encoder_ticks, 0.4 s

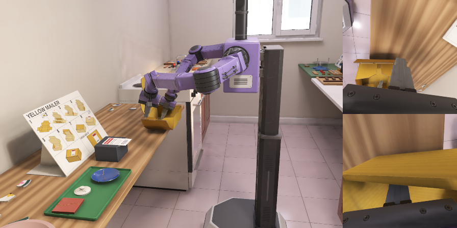R joints 86 29 62 101 -106 -69 17, 514 -87 856, 38 0 -93, -93 0 -38, 0. L joints 71 75 99 116 -77 -67 -28, 501 257 985, 31 -32 -89, 95 11 29, 0. Torso joints 825. Base. Camera 29 1652 1439, 23 -93 -30, -97 -22 -5
3031,2378,2756,3200,840,1265,2244,0,2861,2906,3170,3369,1173,1284,1725,0,825,0,0,2048

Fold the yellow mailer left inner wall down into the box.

3025,2374,2754,3189,841,1270,2239,0,2768,2857,3160,3300,1118,1429,1645,0,824,0,0,2048
